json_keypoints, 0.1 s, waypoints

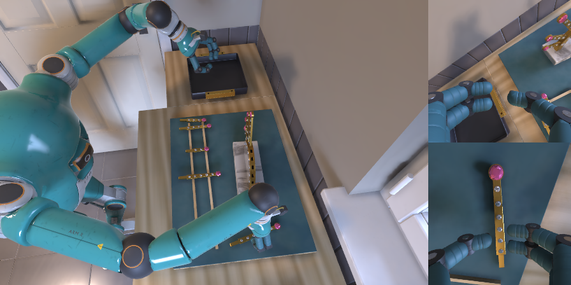R 665 -285 35, 1 -3 -100, 26 -96 3, 18, tips 0 -19 130, 12 17 131, -12 17 131. L 598 227 261, 64 -1 -77, -44 -82 -36, 18, tips 0 18 130, 12 -17 131, -12 -17 131. Base. Camera 538 -531 853, 4 59 -81, 100 -10 -2
{"right": {"points": [664.0, -282.1, 155.3, 659.9, -266.6, 34.8, 670.0, -303.6, 35.9], "thumb": [0.0, -18.6, 129.8], "index": [11.5, 17.2, 130.9], "middle": [-11.5, 16.7, 130.8]}, "left": {"points": [521.0, 228.1, 352.8, 589.8, 211.3, 254.1, 606.6, 242.8, 267.8], "thumb": [0.0, 18.4, 129.9], "index": [11.5, -17.1, 130.9], "middle": [-11.5, -16.7, 130.8]}, "base": [0.0, 0.0, 0.000]}

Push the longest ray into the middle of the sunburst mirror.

{"right": {"points": [664.4, -282.3, 133.7, 660.8, -267.1, 13.2, 671.1, -303.9, 14.3], "thumb": [0.0, -18.4, 129.8], "index": [11.5, 16.7, 130.8], "middle": [-11.5, 15.9, 130.7]}, "left": {"points": [520.8, 227.6, 351.9, 589.9, 210.6, 253.4, 606.8, 241.8, 267.2], "thumb": [0.0, 19.1, 129.8], "index": [11.5, -17.2, 130.8], "middle": [-11.5, -17.6, 130.7]}, "base": [0.0, 0.1, 0.000]}
